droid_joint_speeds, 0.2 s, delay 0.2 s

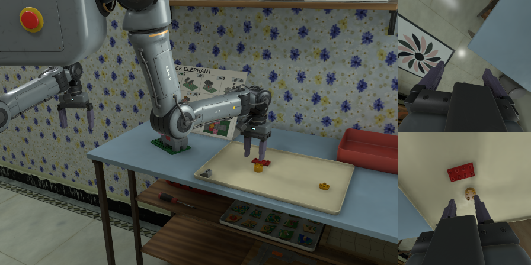R joints 6 5 39 84 16 -92 -28, 362 -537 63, 0 1 -100, -47 -88 -1, 44. L joints 5 -2 -17 97 0 -103 16, 446 125 131, 0 0 -100, 0 -100 0, 94. Torso joints 561. Base. Camera -807 -444 626, 92 8 -38, 8 -100 -1

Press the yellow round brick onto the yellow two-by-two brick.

[0.01, 0.01, 0.01, -0.02, -0.01, 0.01, -0.01, 0.53, 0.00, 0.00, 0.00, 0.00, 0.00, 0.00, 0.00, 0.00, 0.000, 0.000, 0.000, 0.00]
